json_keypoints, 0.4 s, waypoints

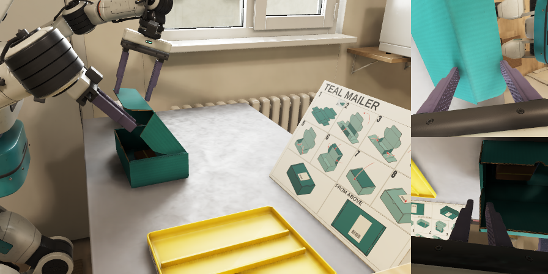R 409 -146 180, 68 -7 -73, 9 100 -1, 24. L 442 10 214, -33 1 -94, -94 2 33, 78. Base. Camera 317 -999 500, 30 87 -39, 95 -32 0
{"right": {"points": [326.8, -137.0, 266.8, 406.7, -167.5, 179.8, 410.8, -123.9, 179.3]}, "left": {"points": [481.5, 8.5, 326.7, 395.2, 10.7, 229.9, 488.0, 8.4, 197.2]}, "base": [0.0, 0.0, 0.000]}

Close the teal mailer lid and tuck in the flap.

{"right": {"points": [327.2, -166.0, 281.0, 396.7, -212.1, 192.0, 404.9, -169.4, 187.0]}, "left": {"points": [480.1, 8.1, 325.9, 394.9, 9.8, 228.1, 488.0, 7.5, 196.5]}, "base": [0.0, -0.1, 0.000]}
